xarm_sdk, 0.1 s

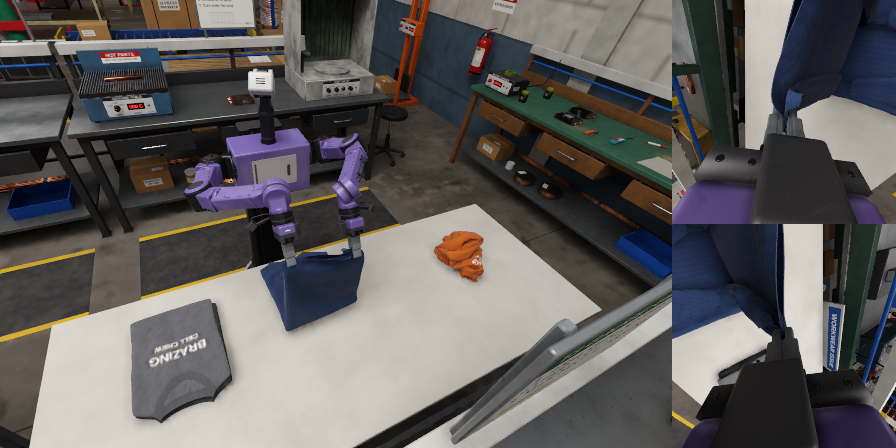R 691 -122 1164, 52 0 -86, 86 0 52, 4. L 714 94 1139, 52 0 -86, -86 0 -52, 8. Base. Camera 1308 -318 1909, -65 36 -67, 42 90 7
right.set_servo_cartesian([690.5, -122.5, 1164.0, 149.0, -0.2, 90.1])
right.set_gripper_position(40)
left.set_servo_cartesian([713.8, 93.8, 1139.0, -148.8, 0.1, -90.1])
left.set_gripper_position(68)
base.move(0.0, 0.0, 0.0)

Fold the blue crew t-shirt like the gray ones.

right.set_servo_cartesian([707.8, -121.5, 1168.1, 143.5, -0.3, 90.2])
right.set_gripper_position(0)
left.set_servo_cartesian([737.0, 95.5, 1149.2, -143.3, 0.3, -90.1])
left.set_gripper_position(66)
base.move(-0.2, 0.0, 0.0)
